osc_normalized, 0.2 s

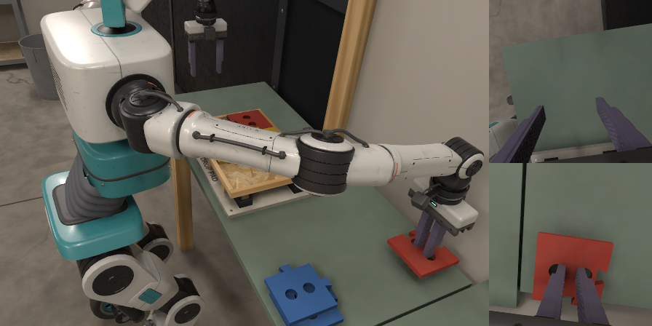R 551 -542 38, 9 -1 -100, 11 99 0, 17. L 422 314 131, 0 0 -100, 99 -11 0, 80. Base. Camera -125 -842 707, 42 68 -60, 87 -50 5

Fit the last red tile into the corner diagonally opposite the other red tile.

[-0.099, 0.165, 0.224, 0.000, 0.013, 0.002, 0.76, 0.000, 0.000, 0.000, 0.000, 0.000, 0.000, -0.26, 0.000, 0.000, 0.000]
